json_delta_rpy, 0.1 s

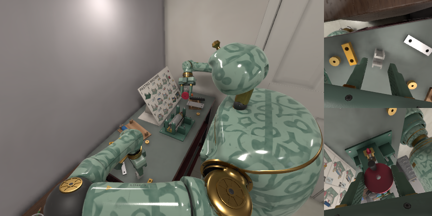R 414 -416 949, -21 67 -72, -97 -3 26, 50. L 424 151 865, 0 0 -100, 91 -42 0, 41. Base. Camera 125 425 1514, 40 -69 -61, -88 -48 -3

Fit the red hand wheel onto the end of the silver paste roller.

{"right": {"position": {"x": -1.9, "y": 1.1, "z": -15.3}, "rotation": {"roll": 0.7, "pitch": 0.0, "yaw": -1.0}, "grip": 0.34}}
